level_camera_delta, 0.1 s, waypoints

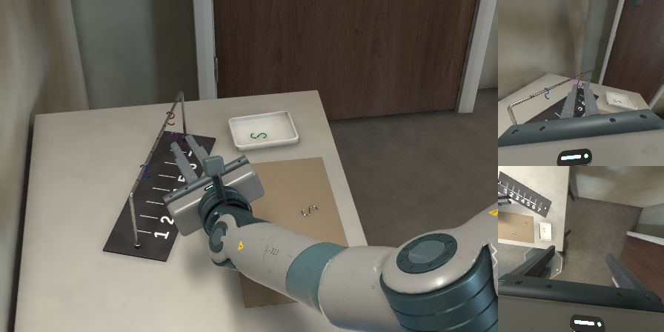R -30 572 1336, 0 100 0, -13 0 99, 128. L -105 824 959, -35 17 92, 89 -26 38, 13. Camera 927, -1 67 74, 100 1 0

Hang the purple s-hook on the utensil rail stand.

R500500500500500500500 L499500502500499498498
